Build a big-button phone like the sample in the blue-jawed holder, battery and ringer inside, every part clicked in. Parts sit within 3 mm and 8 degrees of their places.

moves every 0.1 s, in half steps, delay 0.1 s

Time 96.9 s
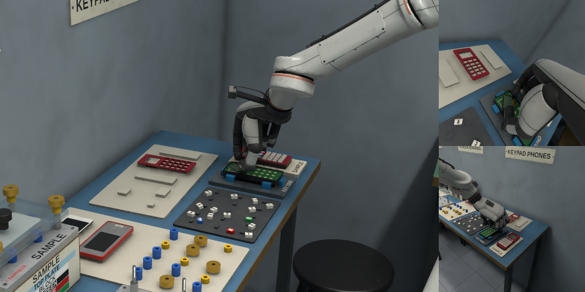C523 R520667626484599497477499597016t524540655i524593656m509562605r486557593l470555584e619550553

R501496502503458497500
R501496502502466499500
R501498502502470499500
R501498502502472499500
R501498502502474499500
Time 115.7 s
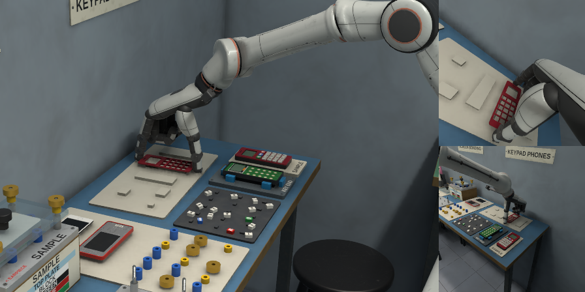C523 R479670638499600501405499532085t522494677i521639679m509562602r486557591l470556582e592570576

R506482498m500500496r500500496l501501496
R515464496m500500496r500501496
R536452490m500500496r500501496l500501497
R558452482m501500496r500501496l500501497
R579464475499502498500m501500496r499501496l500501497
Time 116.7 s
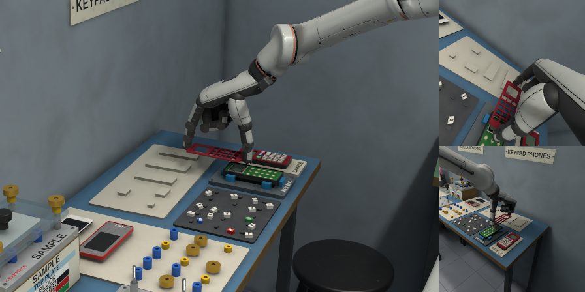C523 R509659629497600501406497534085t522494677i521639678m509564590r486560580l469559572e614553562

R583510474
R567512480499502496500
R547516487
R528516492
R513512494
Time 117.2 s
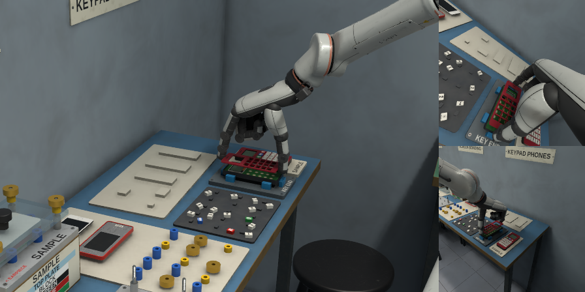C523 R527663623498600501407498536086t522494677i521639678m509564590r486560580l469559572e627549554

hold
hold
hold
R501502502
R500504503498500501500
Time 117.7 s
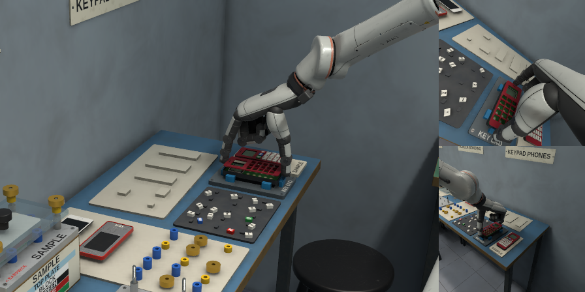C523 R528664623499600500407499536086t522494677i521639678m509564590r486560580l469559572e627549554

R501506502
R503506500
R502504499
R502504499
hold
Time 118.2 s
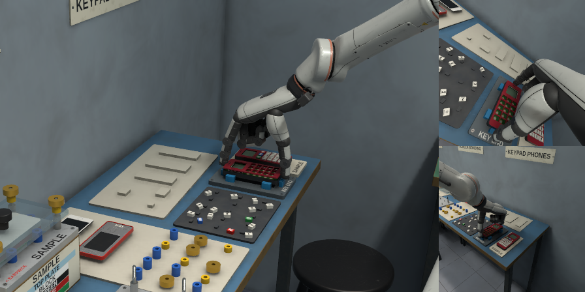C523 R528665623499600500407499536086t522494677i521639678m509564590r486560580l469559572e626549555

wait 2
Rt500504501i500495501
Rt500499500i500499500
Ri500501500
Rt500499500i500502500
Rt500498500i500502500
hold
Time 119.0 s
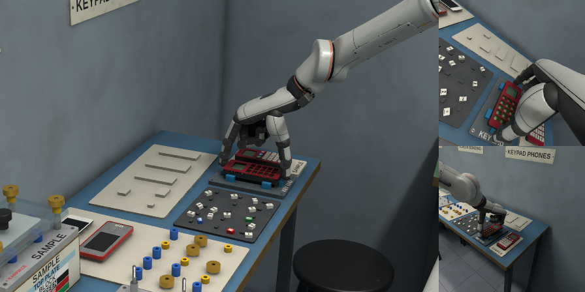C523 R528666623499600500407499536088t522493677i521642678m509564590r486560580l469559572e626549555

R500498500
Rt500499500m500498506r500500504l501498504
Rt500498500i500501500m500499508r500498505l500498505
R502496499m500500508r500496506l501497508
R502492499m499500508r500498507l501498506
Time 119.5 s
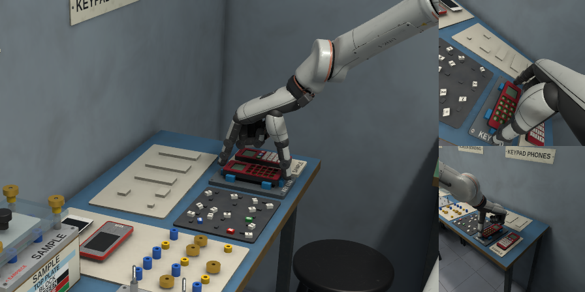C523 R528666623499600500407499536091t521490677i521643678m509562595r486559583l469558575e626549555

R503488500m499499507r500499506l500500504
R503486500t500504500i500497500m500499506r500500507l500500505
R502486499t500510500i500491500
R500488500t500511500i500492499
Rt500510499i500495498
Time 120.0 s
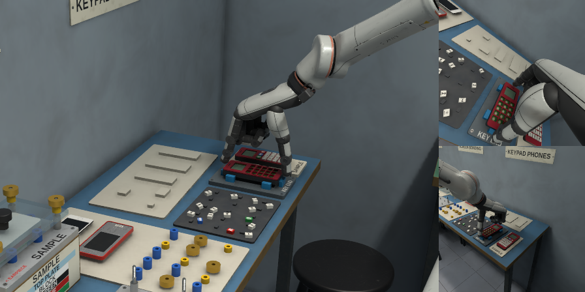C523 R528663623499600500407499536083t522494677i521636680m509562605r486557593l469556584e627549554

Rt500510500i500494499l501500500
R500498503t500511500i500490500
Rt500503500i500496500r500501499l501500499
Ri500499500l500499500
R500500500500500497500t500499500i501500500
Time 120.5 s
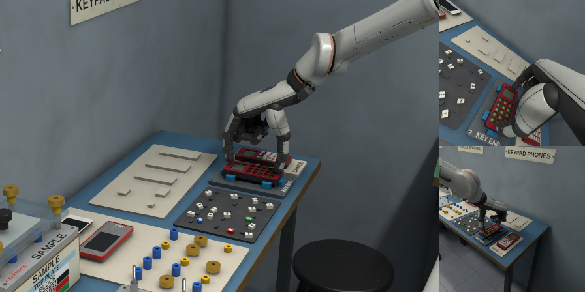C523 R528662624499600500407499536061t522510677i521623678m509562605r486557594l470556585e627549554

Rt500504500i501494500m500500499l500500499
Rt500502500i500498500m499500500r500500501l500501500
Rt500502500i500498500
Rt500507500i500494500m500500498r500500498l500500499
Rt500501500i500498500m501500500r499500500l501500500
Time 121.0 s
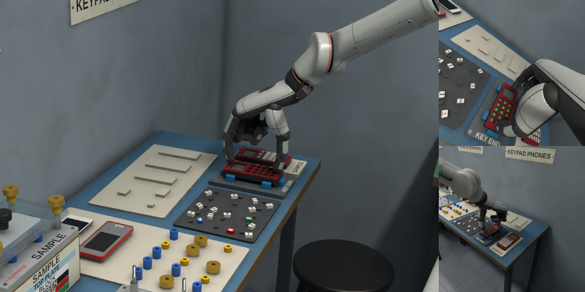C523 R527662624500600500407500536059t522511677i522621678m508562605r486557594l470556585e626549554

R502500499499500498500i500501500m500500501
R500504500r500500501l500500501
R500508500
R502510499
R503514500
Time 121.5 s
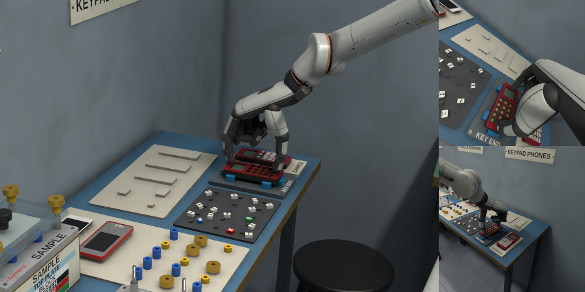C523 R527663624501600499407501536057t522512677i522620678m508562606r486557594l469556585e626549555

R503520500i499501500
R503524497t499501500
R503526497i499502500
R504528499
Rt499502500i499503500
R504524499
